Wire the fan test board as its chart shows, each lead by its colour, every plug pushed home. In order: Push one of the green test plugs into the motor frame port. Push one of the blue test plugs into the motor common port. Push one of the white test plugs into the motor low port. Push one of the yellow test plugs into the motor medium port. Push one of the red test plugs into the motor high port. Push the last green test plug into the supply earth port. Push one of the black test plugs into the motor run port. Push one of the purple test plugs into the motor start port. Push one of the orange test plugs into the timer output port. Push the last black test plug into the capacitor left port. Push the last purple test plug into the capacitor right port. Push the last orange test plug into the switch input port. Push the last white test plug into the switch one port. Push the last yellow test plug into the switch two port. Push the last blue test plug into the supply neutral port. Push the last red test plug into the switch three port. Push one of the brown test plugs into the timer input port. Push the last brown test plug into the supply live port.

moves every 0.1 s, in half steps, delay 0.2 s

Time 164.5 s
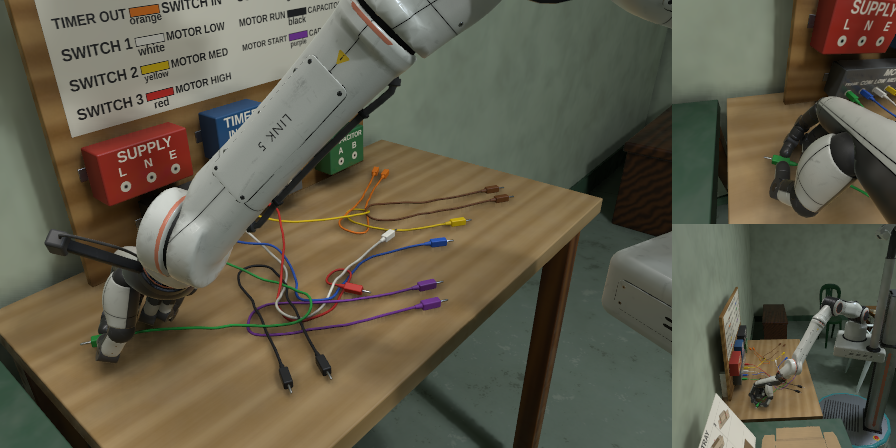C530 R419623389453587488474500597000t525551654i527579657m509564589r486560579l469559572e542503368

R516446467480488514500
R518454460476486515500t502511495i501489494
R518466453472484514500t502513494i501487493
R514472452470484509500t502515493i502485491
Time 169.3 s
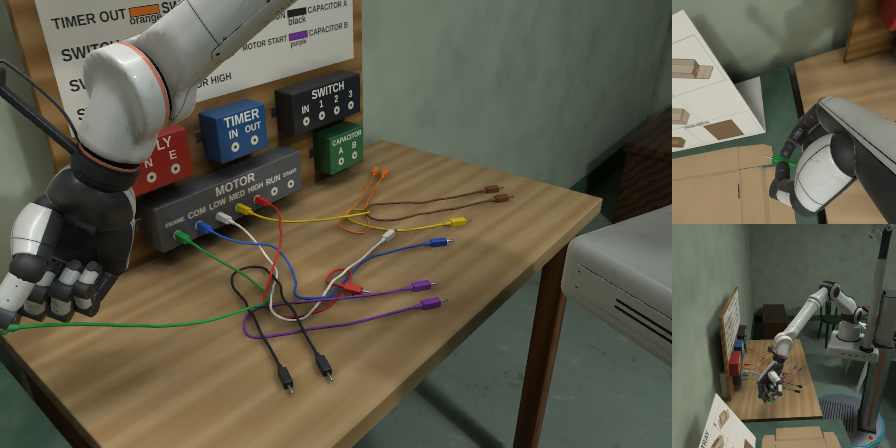C530 R414592354466561428460560570000t525551654i526579657m509564589r486561579l469560572e544484376

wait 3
R514500515501504504500
R527504533499510508500
R542508550500516513500t502510496i502490495
R549508559504520514500t502512495i502488494
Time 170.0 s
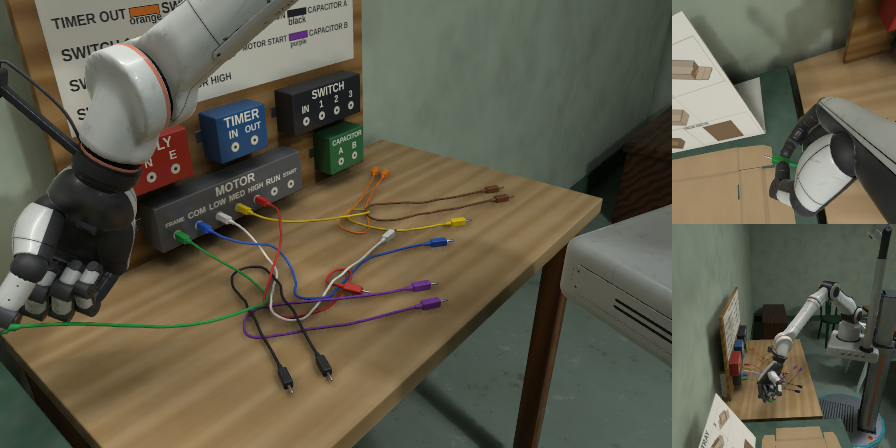C530 R416592356463560429460559570000t525551654i526579657m509564589r486561579l469560572e546481377

R551508562506522513500t502514494i502486492
R547504554507522509500t503516492i503484490
R541504546508522507500t503518491i504483489
R535504540506520506500t503520490i504481488
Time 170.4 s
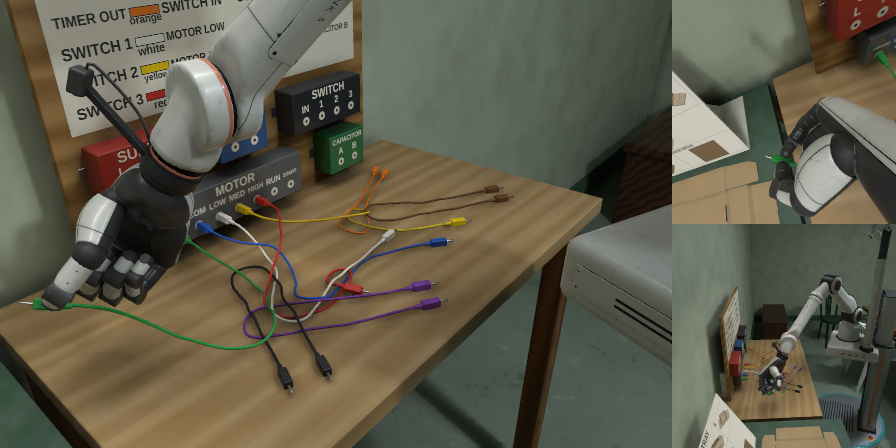C530 R425593370446558438466553578000t525551654i526579657m509564589r486561579l469560572e552474379

R533504534508516503500
R531502532508516501500
R529498531508518501500
R532498536511522499500
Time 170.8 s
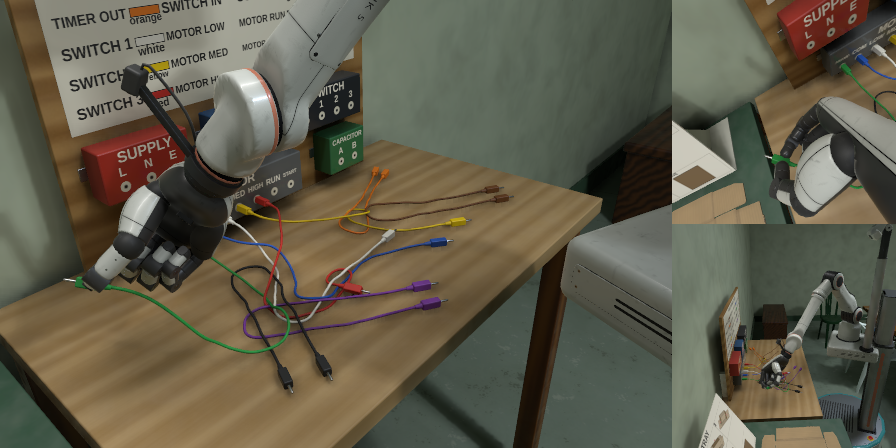C530 R430594377438558447474548584000t525551654i527579657m509564589r486561579l469560572e556470379

R536494542511526498500
R537490547514530496500
R538486549515532494500
R537482551516534491500
